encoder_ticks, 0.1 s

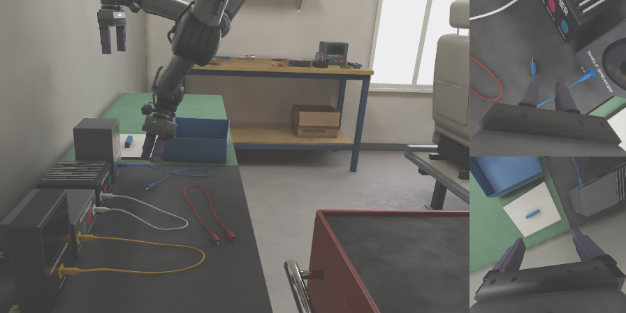R joints 28 -11 -29 84 11 -114 21, 515 3 375, 0 0 -100, 0 100 0, 94. L joints 13 28 -67 86 -21 -80 -31, 319 194 79, 18 39 -90, 90 -44 0, 31. Torso joints 785. Base. Camera -149 1301 511, 17 -93 -33, -98 -20 4
2364,1922,1718,3004,2172,752,2282,94,2196,2368,1291,3022,1805,1132,1695,31,785,0,0,2048

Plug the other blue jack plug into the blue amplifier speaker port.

2364,1922,1718,3004,2172,753,2282,94,2154,2352,1340,3007,1828,1117,1731,34,785,0,0,2048
